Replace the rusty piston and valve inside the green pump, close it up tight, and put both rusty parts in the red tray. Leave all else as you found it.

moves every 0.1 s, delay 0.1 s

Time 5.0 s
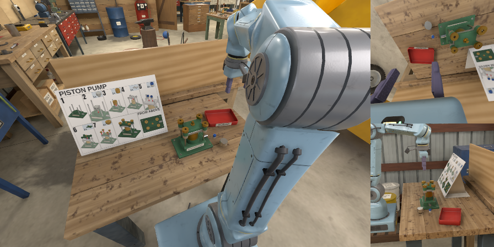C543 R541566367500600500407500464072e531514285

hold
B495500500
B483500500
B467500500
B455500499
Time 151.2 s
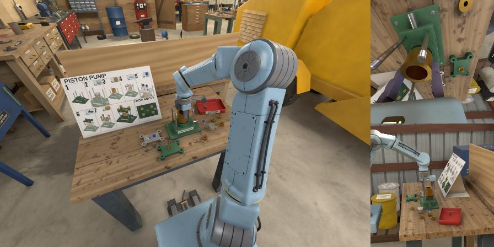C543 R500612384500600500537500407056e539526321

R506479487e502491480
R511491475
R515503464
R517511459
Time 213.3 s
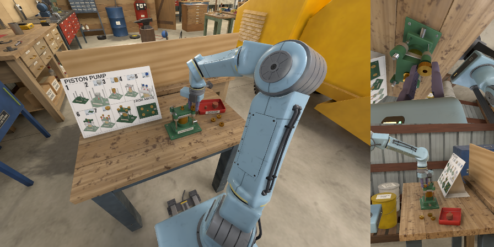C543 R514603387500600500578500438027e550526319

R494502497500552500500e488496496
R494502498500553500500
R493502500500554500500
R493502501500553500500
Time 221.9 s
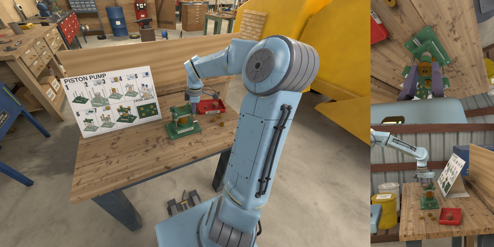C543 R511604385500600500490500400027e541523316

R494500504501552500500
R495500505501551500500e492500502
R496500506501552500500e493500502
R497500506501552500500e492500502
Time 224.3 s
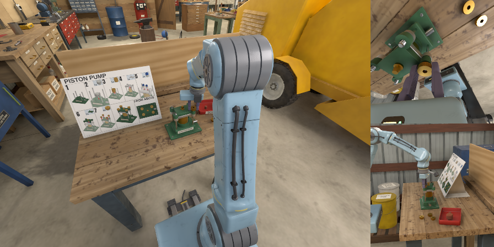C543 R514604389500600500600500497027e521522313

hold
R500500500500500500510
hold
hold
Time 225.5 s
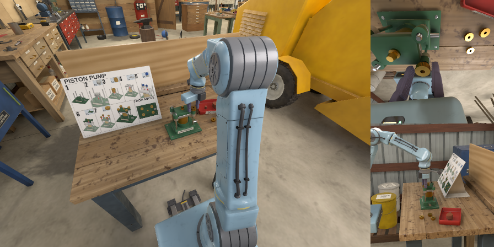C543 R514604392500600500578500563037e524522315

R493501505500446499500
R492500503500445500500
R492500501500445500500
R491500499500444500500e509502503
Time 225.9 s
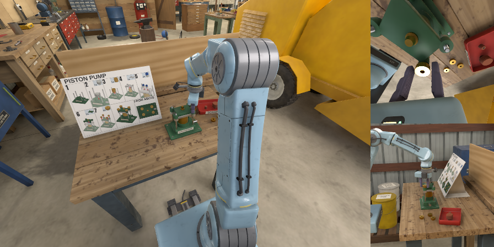C543 R511604393500600500507500600037e526523318

R492500497500444499500e509501503
R493500496500444499500
R493500494500445499500
R495501493499445500500
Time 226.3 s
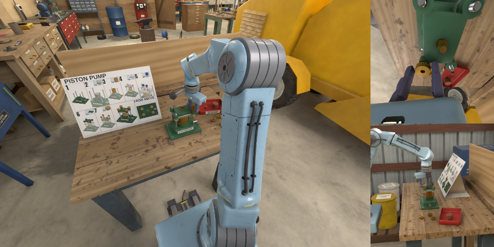C543 R508604392500600500438500579037e530524318

R497500493499446500500
R498500493500447499500
R500500492500447499500e510499496
R501500492500448500500e512499496
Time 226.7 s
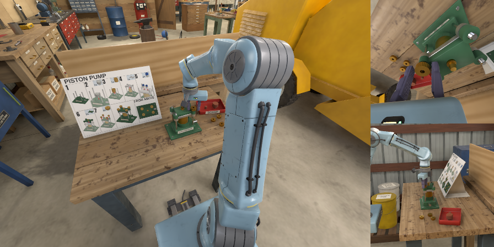C543 R507604389500600500400500508037e532523317

R503500492500447500500e511499496
R504500492500446500500
R506500495500448500500
R507500496500450500500
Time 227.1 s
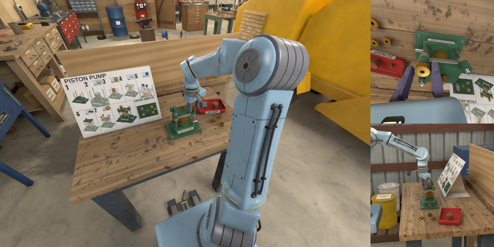C543 R508604386500600500431500427037e537523315

R507500497500449499500
R508500498500450499500
R508500500499449500500e516503503
R507500501499450500500e517504505
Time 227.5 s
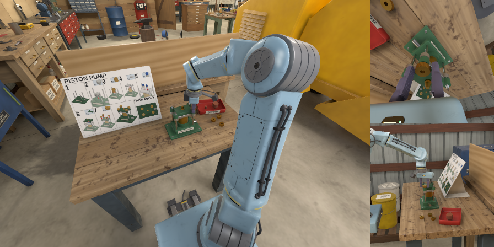C543 R511604384500600500492500400037e541523314

R507500503500449500500e516505505
R506500504500448500500e516506506
R507500506500447500500e517508509
R505500507500448500500e517509510
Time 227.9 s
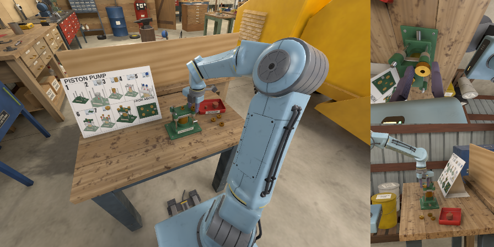C543 R514604385500600500564500423037e549525317

R503500507500450500500
R500500506499460499500
R498500504500473499481
R497500502500486500500
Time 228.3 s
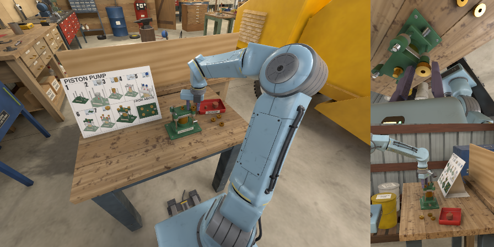C543 R515604388500600500599500488037e555529321

hold
hold
hold
hold
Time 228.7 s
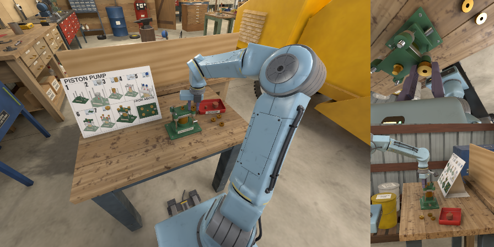C543 R515604389500600500600500496027e556529322

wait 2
R500500498500518500500
R499500496500537500500
R498501495500547500500
R497501495501550500500
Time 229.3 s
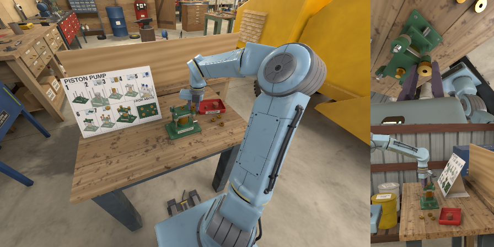C543 R514604388500600500595500469027e553528321

R496501495501552500500e487493492
R495501496501553501500
R494501497501552501500
R494500498500552500500
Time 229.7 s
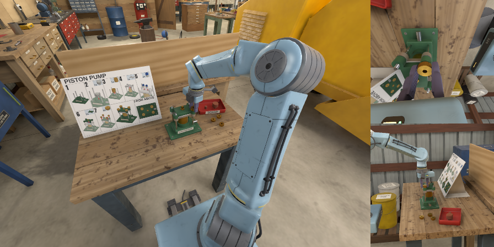C543 R513604386500600500555500416027e547525317

R494500500500552500500
R494500501500553500500
R494500502501553500500
R495500503501553500500
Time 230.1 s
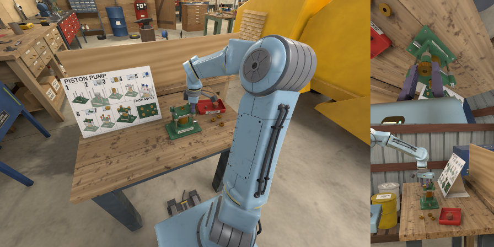C543 R510604386500600500470500405027e540523316

R495500504501552500500
R496500505501553500500e493501502
R497500506501552500500
R499500506501553500500
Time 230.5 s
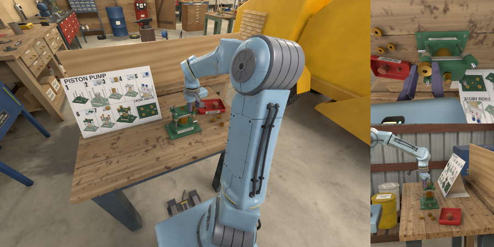C543 R508604387500600500411500455027e536523316

R500500506501553500500
R501500506500553501500
R502500506500553501500
R503500505500555501500
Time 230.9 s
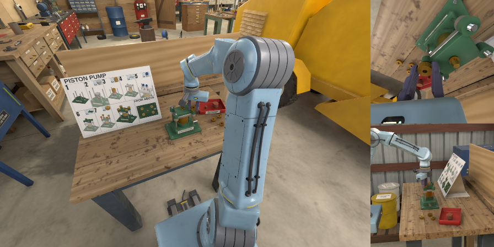C543 R508604390500600500405500532027e532523317

R505500505501555501500
R505500504501555501500
R506500502500555501500
R506500501500556500500e497499498
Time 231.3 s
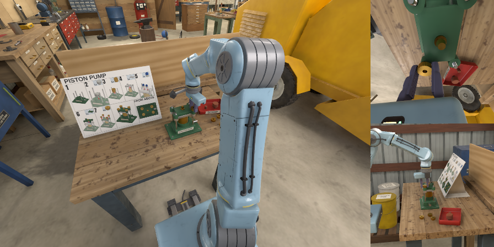C543 R510604392500600500460500591027e528523318

R506500500500555500500
R506500499501554500500
R506500497501554500500
R505500496501553500500
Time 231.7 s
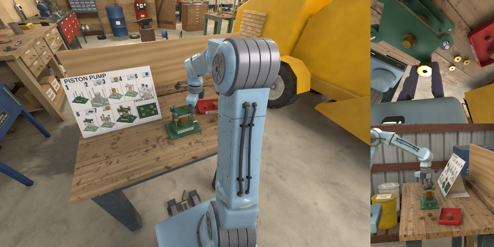C543 R512604392500600500541500591027e526523317

R504500495500552500500
R503500495500552500500
R502500495500549500500
R501500495500545500500
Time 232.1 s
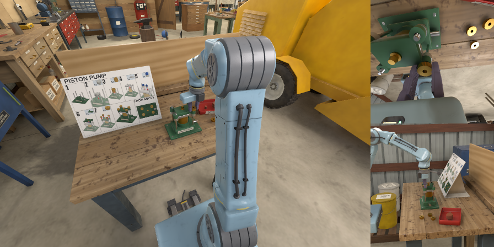C543 R514604390500600500594500535027e523522314

R500500497500529500500
hold
R500500500501502500500
hold
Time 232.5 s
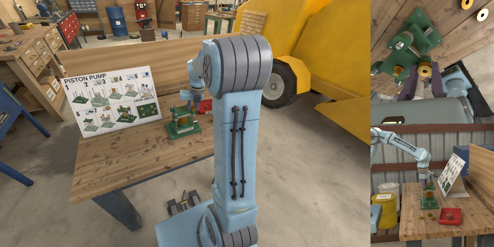C543 R514604389500600500600500492027e521522313

hold
R500500500500500500511
hold
hold
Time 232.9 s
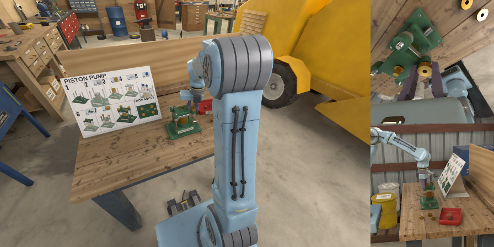C543 R514604388500600500600500491029e521522313

hold
hold
R501494500
R502486500
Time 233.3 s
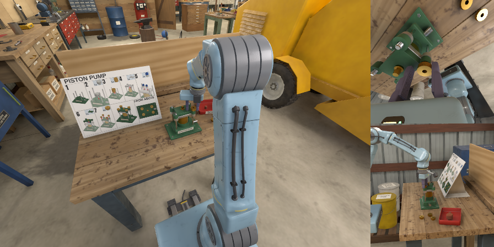C543 R514604388500600500600500491038e521522313

R503477500500497500500
R503472501500493500500
R505479504500481500500
R508493507500467500500
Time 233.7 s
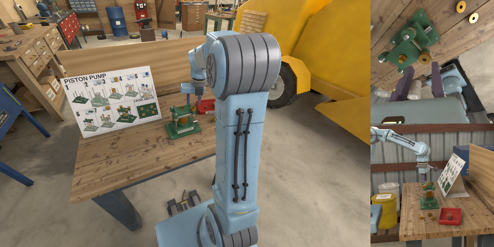C543 R516594389500600501600500500038e522520310

R511503509500458500500e510503509
R513506509500453500500e512503511
R513506510500451499500
R512507510500451499500
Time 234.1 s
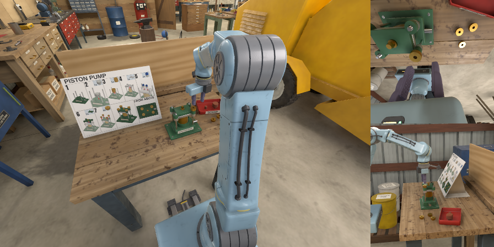C543 R521595392500600500580500560038e526521313

R512507510500450500500
R512507510499451500500
R512507510500452499500
R512507510500451499500
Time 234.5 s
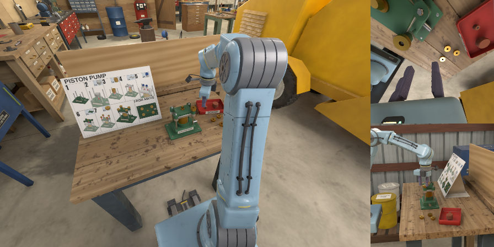C543 R526598397500600500518500598038e530523317

R512506509500451500500
R512507510500451500500e516506511
R513507510500450499500e517507511
R513509510500450499500
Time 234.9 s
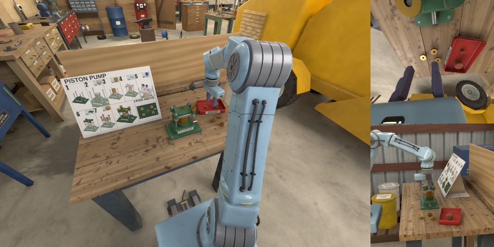C543 R532601401500600500447500585038e535525322

R512511510500450500500
R511521509500455500500
R509534508500463500500
R505543505500477500500
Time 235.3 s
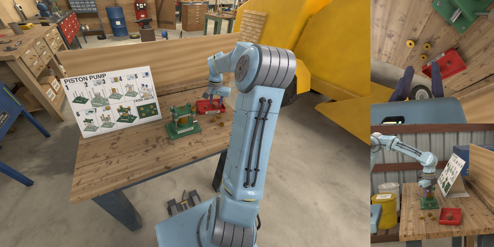C543 R537609405500600500405500530038e542529327

R503548502500489500500
R501541500
R500528500e505509510
R500515500
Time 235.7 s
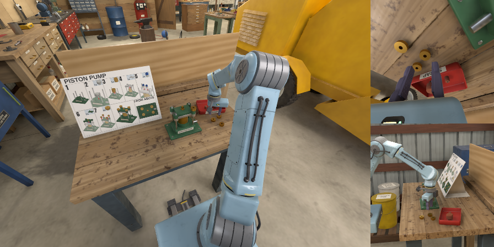C543 R538627406500600500401500514038e546535334

R500508500
R500504500
R500501500
hold
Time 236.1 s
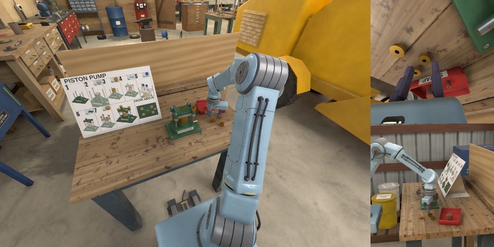C543 R538630406500600500401500515038e547536336

hold
R500504500
R501509500
R501515500
R501518500
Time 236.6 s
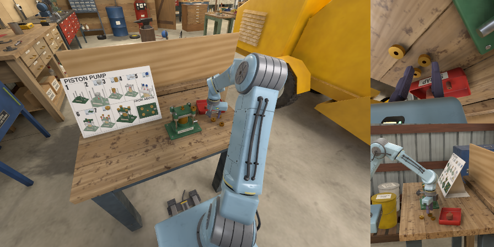C543 R538632406500600500401500515038e547537337

R501514500
R503507500
R502503499
hold
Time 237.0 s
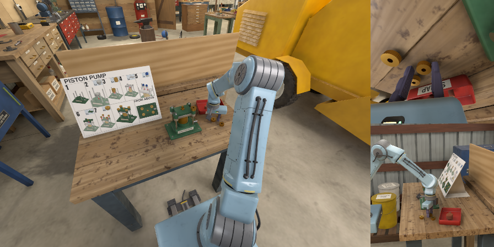C543 R539637406500600500401500515038e547539339

R500500500
R501500501500500500480
hold
R500500500
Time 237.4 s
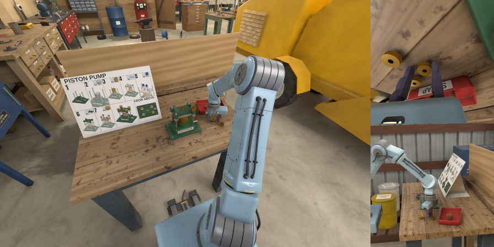C543 R539638406500600500401500515038e548539339

hold
hold
hold
hold
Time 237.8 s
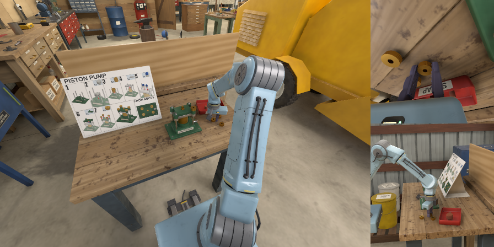C543 R539638406500600500401500515026e548539339

hold
R500491500
R500481500
R500466499
R500454500
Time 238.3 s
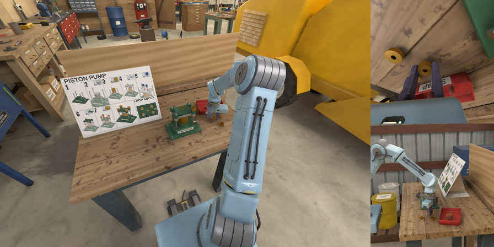C543 R539634406500600500401500515026e547538338

R499447500500499499500
R498447499500496500500
R492455497500485500500
R486465496500473500500e500493489
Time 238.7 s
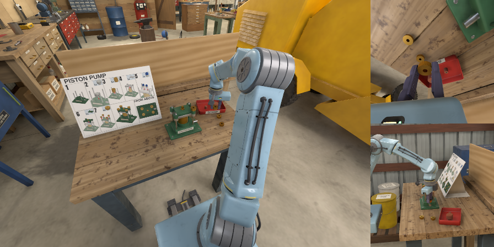C543 R539612406500600500401500512026e545531329

R479478495500460500500e502496494
R475487494500451500500e501497496
R472491493500447499500
R472492493500446499500
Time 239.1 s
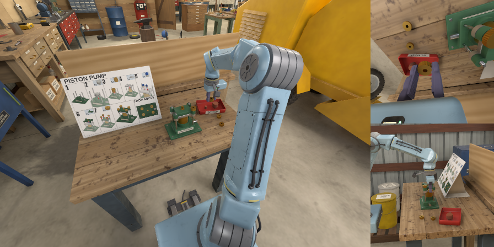C543 R532602404500600500406500466026e544529326

R472492493500445500500
R472492493499446500500
R472492493499446500500
R472492493500447500500e502502504
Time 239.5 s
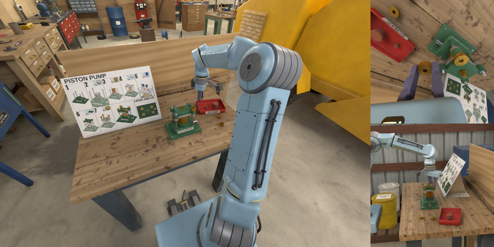C543 R519598401500600500461500408026e544528325

R472492493500447500500
R472492493500446500500
R472492493500445500500
R473492493500446500500
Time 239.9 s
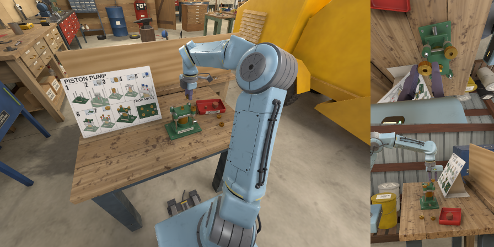C543 R505594398500600500549500413026e544529327

R472492494500446500500
R472493494499447500500e497507511
R476494494499453500500e498507511
R481497495500463500500e497506508
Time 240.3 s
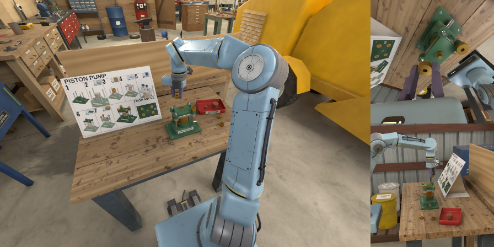C543 R493591395500600500597500476026e542531330

R488504497500478500500e499505506
R495510499500489500500
R499510500
R500507499
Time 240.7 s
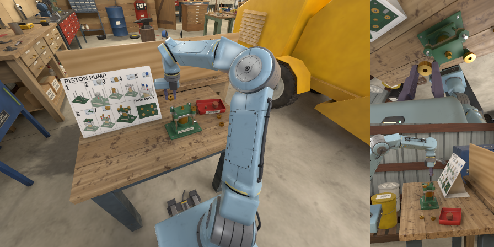C543 R487592394500600500599500514026e542533333

R500504500
R500503500
hold
R500501500
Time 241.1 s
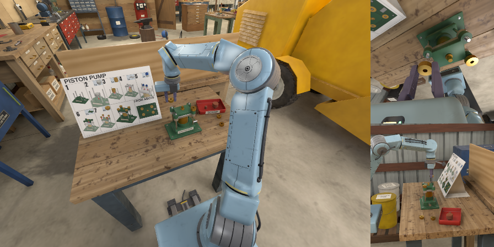C543 R487594394500600500599500515026e542534334

hold
hold
hold
R501505500
R501511500
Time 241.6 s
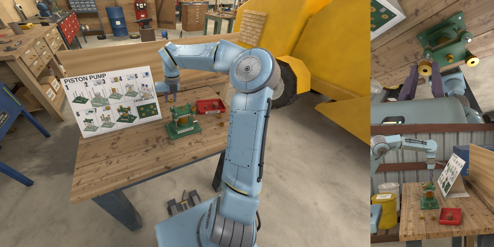C543 R487595394500600500599500515026e542534334

R501513500
R501513500
R501511500
R500508500
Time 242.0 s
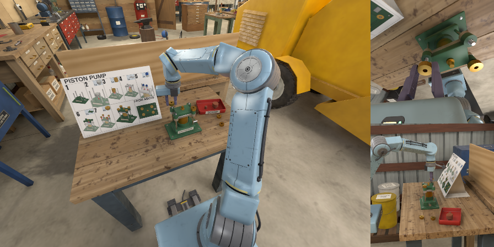C543 R488600394500600500599500514026e543535335

R500506500
R500506500
hold
hold
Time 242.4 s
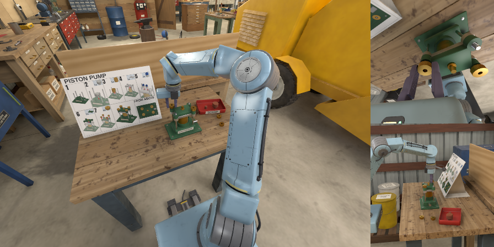C543 R488603394500600500599500514026e543536336

R500503498500518500500
R500503496500536500500
R499502495500545500500
R498502494500549500500e492493491
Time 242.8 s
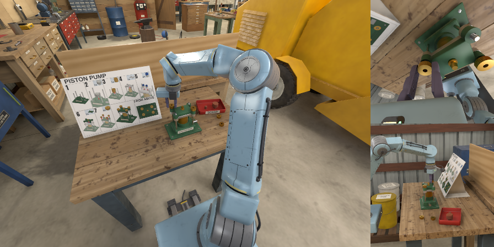C543 R488603394500600500600500497026e542534335

R497502495500550500500e492494492
R496502495500552500500e489493492
R495502496500552500500
R494502497500552501500
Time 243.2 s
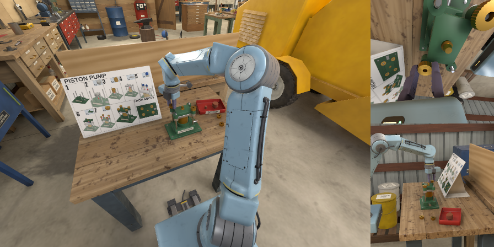C543 R487603391500600500565500424026e538531331

R494502498500552501500
R494502499500553500500
R494502500500552500500
R494502502500553500500
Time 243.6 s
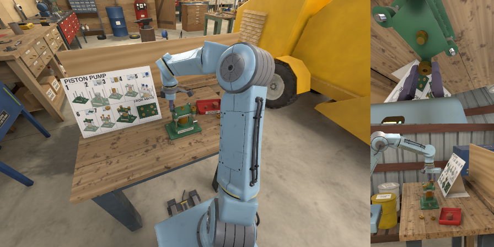C543 R484603390500600500492500400026e531529328

R494502503500552500500e489500499
R495502504501553500500e490500499
R496501505501555500500e489500499
R497501506500555501500
